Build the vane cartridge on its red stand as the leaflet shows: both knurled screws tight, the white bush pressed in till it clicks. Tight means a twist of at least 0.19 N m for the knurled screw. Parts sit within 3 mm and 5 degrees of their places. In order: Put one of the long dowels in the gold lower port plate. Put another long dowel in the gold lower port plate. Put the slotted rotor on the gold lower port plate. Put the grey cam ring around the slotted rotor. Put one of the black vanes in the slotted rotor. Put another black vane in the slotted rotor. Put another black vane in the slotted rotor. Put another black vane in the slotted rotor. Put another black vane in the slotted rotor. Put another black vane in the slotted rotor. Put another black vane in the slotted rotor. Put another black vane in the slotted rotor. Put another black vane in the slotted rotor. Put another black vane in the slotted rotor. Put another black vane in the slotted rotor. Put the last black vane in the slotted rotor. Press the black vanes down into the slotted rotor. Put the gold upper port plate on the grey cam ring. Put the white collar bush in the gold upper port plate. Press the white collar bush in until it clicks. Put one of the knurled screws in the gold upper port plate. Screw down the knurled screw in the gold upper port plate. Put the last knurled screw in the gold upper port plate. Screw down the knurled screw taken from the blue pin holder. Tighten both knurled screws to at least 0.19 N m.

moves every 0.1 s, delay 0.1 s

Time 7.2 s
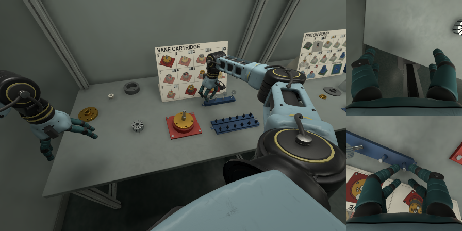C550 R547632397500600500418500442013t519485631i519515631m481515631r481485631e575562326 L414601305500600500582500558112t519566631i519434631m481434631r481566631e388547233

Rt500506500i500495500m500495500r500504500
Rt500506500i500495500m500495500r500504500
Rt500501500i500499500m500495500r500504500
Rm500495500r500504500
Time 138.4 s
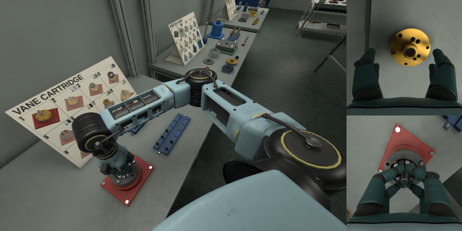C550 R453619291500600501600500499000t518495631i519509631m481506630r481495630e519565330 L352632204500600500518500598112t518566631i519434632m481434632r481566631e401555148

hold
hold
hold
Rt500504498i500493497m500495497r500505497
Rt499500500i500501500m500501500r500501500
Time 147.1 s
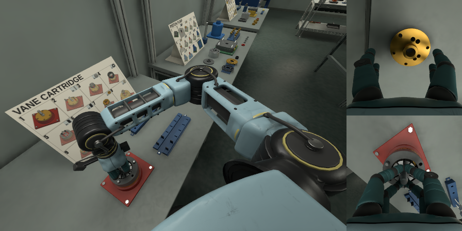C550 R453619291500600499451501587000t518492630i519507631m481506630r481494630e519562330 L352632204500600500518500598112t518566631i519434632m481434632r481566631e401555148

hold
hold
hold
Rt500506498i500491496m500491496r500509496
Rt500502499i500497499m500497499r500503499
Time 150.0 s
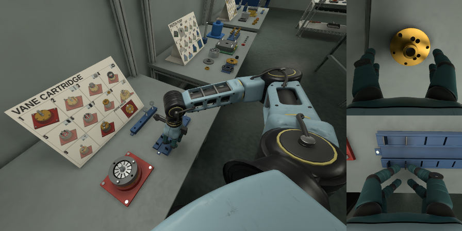C550 R499631324500600500549500587013t518485631i519514631m481514631r481486631e574562328 L352632204500600501518500598112t518566631i519434632m481434632r481566631e400555148

hold
hold
R501500499
hold
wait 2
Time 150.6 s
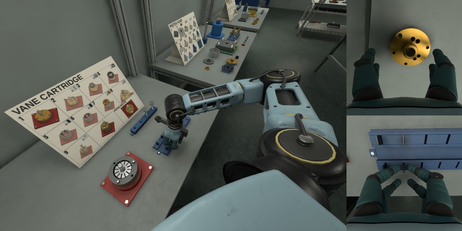C550 R500635324500600500551500586013t518485631i519514631m481514631r481486631e574563327 L352632204500600500518500598112t518566631i519434632m481434632r481566631e400555148

hold
Rt500504500i500496500m500496500r500504500
R502500499
Rt500504500i500496500m500496500r500504500
Rt500504500i500496500m500496500r500505500
Rt500504500i500496500m500496500
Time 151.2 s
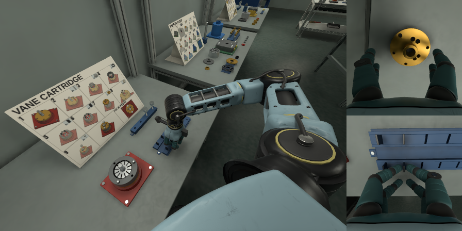C550 R500635324500600500551500586006t518489631i519511631m481511631r481489631e574563327 L352632204500600500518500598112t518566631i519434632m481434632r481566631e400555148

Rt500504500i500496500m500496500r500505500
Rt500504500i500496500m500496500r500505500
Rt500501499i500498499m500499499r500501499
Rt500503498i500493497m500495497r500505497
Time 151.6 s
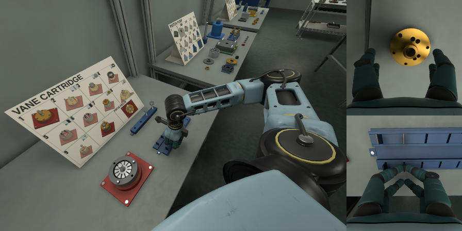C550 R500635324500600500551500586000t518492631i519509631m481508631r481493631e574563327 L352632204500600500518500598112t518566631i519434632m481434632r481566631e400555148

Rt500506496i500488494m500490494r500510494
Rt500508496i500487494m500488494r500512494
Ri500488494m500489495
R501495499
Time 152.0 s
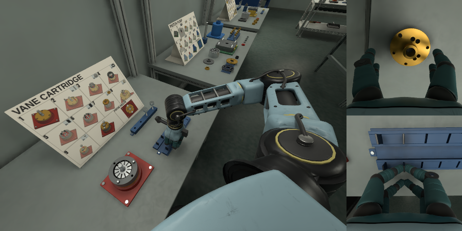C550 R500635324500600500551500586000t518493630i519507631m481506630r481495630e574563327 L352632204500600500518500598112t518566631i519434632m481434632r481566631e400555148

R501487499
R498477497500503500500
R493467494500509500500
R484463484500516500500
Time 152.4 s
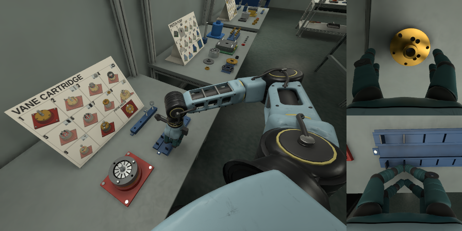C550 R500630324500600500553500585000t518493630i519507630m481506630r481495630e575562327 L352632204500600500518500598112t518566631i519434632m481434632r481566631e400555148

R471464471500522500500e467493515
R460468460500527500500
R453470455500529500500
R450471453500531500500
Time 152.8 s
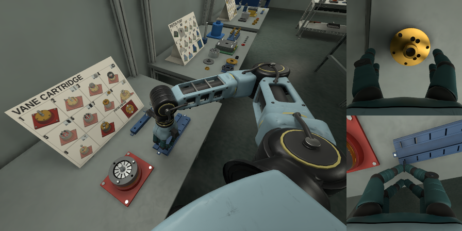C550 R489619314500600501573500569000t518493630i519507630m481506630r481495630e566560331 L352632204500600500518500598112t518566631i519434632m481434632r481566631e400555148

R450471452500531500500
R450473451500531501500
R450474450500531501500
R451480451499531501500
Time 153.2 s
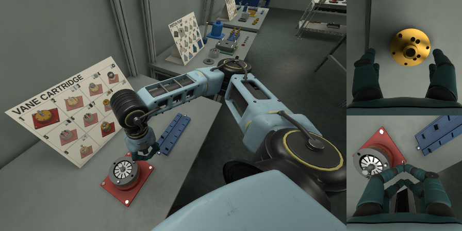C550 R472609298500600501592499539000t518493630i519507630m481506630r481495630e541560335 L352632204500600500518500598112t518566631i519434632m481434632r481566631e401555148

R451488451499530501500
R459502459500526501500e444498481
R472519471500519501500
R486528485500512501500
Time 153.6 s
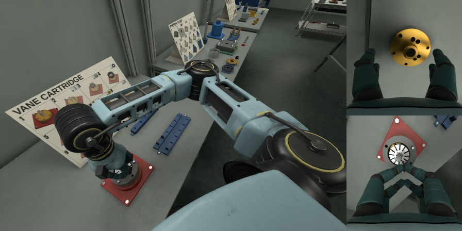C550 R456606283501600501600499507000t518493630i519507630m481506630r481495630e518558330 L352632204500600500518500598112t518566631i519434632m481434632r481566631e401555148

R495529494
R500521499
hold
hold
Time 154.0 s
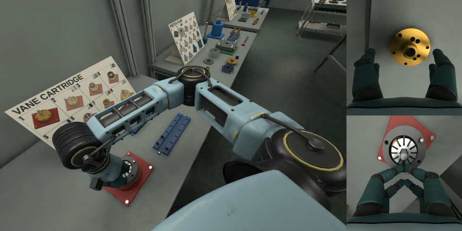C550 R453615280501600500600499499000t518493630i519507630m481506630r481495630e513561328 L352632204500600500518500598112t518566631i519434632m481434632r481566631e401555148

R501501500500500501500
hold
hold
hold
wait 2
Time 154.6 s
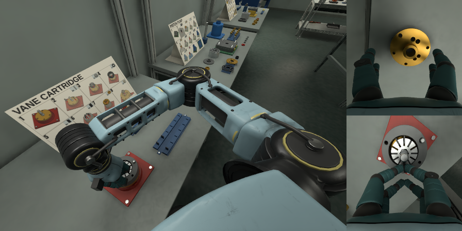C550 R453615280500600500600500499000t518493630i519507630m481506630r481495630e513562328 L352632204500600500518500598112t518566631i519434632m481434632r481566631e401555148

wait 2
R502500499500501500500
R502502499
R502503499
R502505499
R502505500
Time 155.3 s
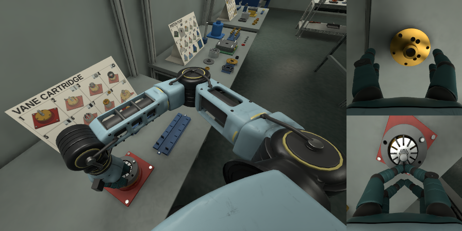C550 R453616280500600500600500498000t518493630i519507630m481506630r481495630e513562328 L352632204500600500518500598112t518566631i519434632m481434632r481566631e401555148

R501505500
R501505500
R501506500
R502506500
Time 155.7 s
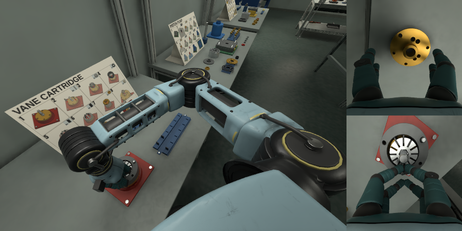C550 R453618280500600500600500498000t518493630i519507630m481506630r481495630e513563328 L352632204500600500518500598112t518566631i519434632m481434632r481566631e401555148

R502505500
hold
hold
hold
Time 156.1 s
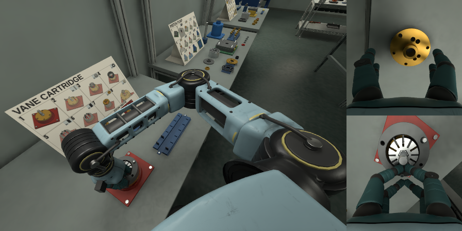C550 R453620280500600500600500498000t518493630i519507630m481506630r481495630e513564328 L352632204500600500518500598112t518566631i519434632m481434632r481566631e401555148

Rt500505499i500491496m500492497r500508497
Rt500502500i500497499m500497499r500503499
Rt500499500i500501500m500501500r500499500
Rt500497500i500503500m500503500r500497500
Rt500495500i500504500m500505500r500496500
